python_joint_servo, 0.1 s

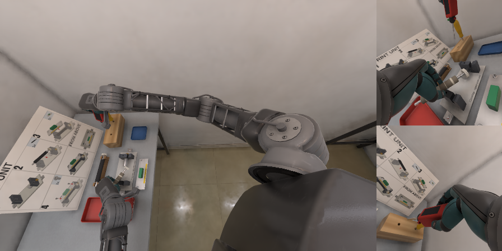R joints 43 30 -36 98 18 -68 18, 686 -192 1101, 35 -17 -92, 91 29 30, 36, tips 15 19 124, 21 72 126, 4 70 125, -13 69 121. L joints 26 28 -59 105 -7 -60 61, 527 30 901, 27 -11 -96, -95 15 -28, 15, tips 16 -32 124, 21 -62 125, 3 -61 125, -13 -60 121. Torso joints 445. Camera 188 -58 1591, 21 -43 -88, -90 -44 0
right.servo_j([0.755, 0.517, -0.634, 1.704, 0.309, -1.191, 0.312])
right.gripper.move(0.036)
right.move_thumb(0.015, 0.019, 0.124)
right.move_index(0.021, 0.072, 0.126)
right.move_middle(0.004, 0.070, 0.125)
right.move_ring(-0.013, 0.069, 0.121)
left.servo_j([0.449, 0.482, -1.036, 1.838, -0.114, -1.046, 1.073])
left.gripper.move(0.015)
left.move_thumb(0.016, -0.032, 0.124)
left.move_index(0.021, -0.062, 0.125)
left.move_middle(0.003, -0.061, 0.125)
left.move_ring(-0.013, -0.060, 0.121)
torso.move(0.445)

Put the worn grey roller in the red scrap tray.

right.servo_j([0.757, 0.516, -0.633, 1.704, 0.309, -1.192, 0.311])
right.gripper.move(0.022)
right.move_thumb(0.016, 0.047, 0.116)
right.move_index(0.021, 0.057, 0.122)
right.move_middle(0.004, 0.062, 0.123)
right.move_ring(-0.012, 0.066, 0.121)
left.servo_j([0.497, 0.601, -1.048, 1.864, 0.107, -0.914, 0.922])
left.gripper.move(0.000)
left.move_thumb(0.016, -0.048, 0.119)
left.move_index(0.020, -0.053, 0.122)
left.move_middle(0.004, -0.057, 0.123)
left.move_ring(-0.012, -0.057, 0.121)
